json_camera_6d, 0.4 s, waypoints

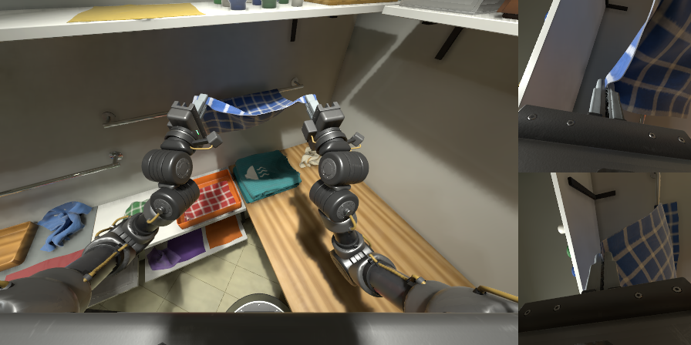R 133 -190 458, -20 -87 45, 0 46 89, 2. L -148 -192 461, 21 -87 45, 0 46 89, 2. Base. Head 0 49. Camera 807, 0 -66 -75
{"right": {"position": [0.133, -0.190, 0.458], "rotation": [0.979, -0.180, 0.091, 0.002, 0.459, 0.888], "gripper": 0.002}, "left": {"position": [-0.148, -0.192, 0.461], "rotation": [0.977, 0.188, -0.097, -0.001, 0.462, 0.887], "gripper": 0.002}, "base": [0.000, 0.000, 0.000], "head": [0.000, 0.852]}

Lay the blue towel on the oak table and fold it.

{"right": {"position": [0.131, -0.188, 0.457], "rotation": [0.980, -0.178, 0.088, 0.000, 0.444, 0.896], "gripper": 0.000}, "left": {"position": [-0.150, -0.191, 0.459], "rotation": [0.977, 0.189, -0.095, 0.000, 0.447, 0.894], "gripper": 0.000}, "base": [0.000, 0.000, -0.015], "head": [0.000, 0.852]}
